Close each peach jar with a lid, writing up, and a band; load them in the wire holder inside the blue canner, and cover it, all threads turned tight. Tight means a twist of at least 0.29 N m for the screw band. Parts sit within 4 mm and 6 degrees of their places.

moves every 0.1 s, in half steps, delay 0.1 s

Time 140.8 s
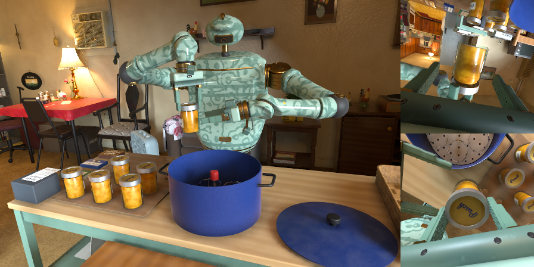C516 R489550500500600500411500455070e431518537 L502559498403517514486500401096e625556509

L451514501
L438516504
L439512508
L454508509500500500500
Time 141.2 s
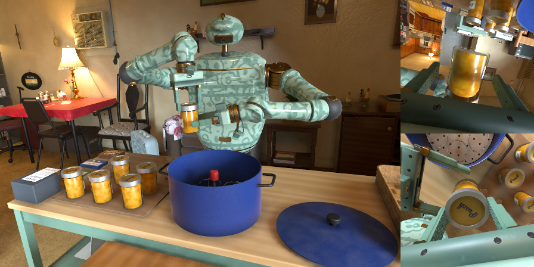C516 R489550500500600500411500455070e431518537 L491562499403517514486500401096e618557506

L471504507500500500460
hold
L496500501
hold
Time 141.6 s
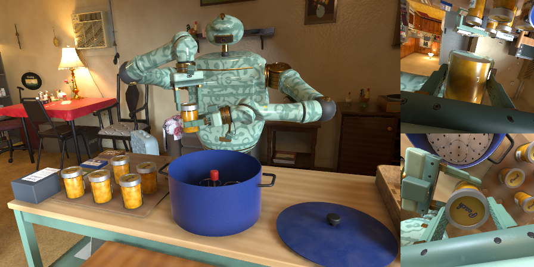C516 R489550500500600501411500455070e431518537 L486563499403517514486500401067e611557503

hold
L501498502
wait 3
R500496500500526500500
R500496500500554500500
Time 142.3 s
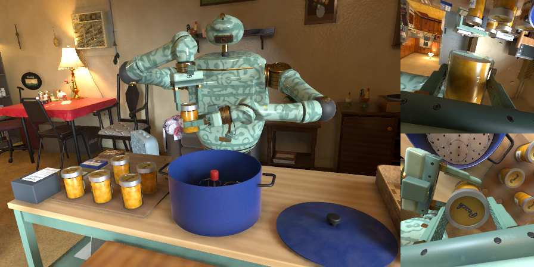C516 R489550500500600501410500456070e431518537 L486563499403517514486500401067e611557503

R501496502500580500500
R501496502500598500500
R501496502502608499500
R502496499502608499500
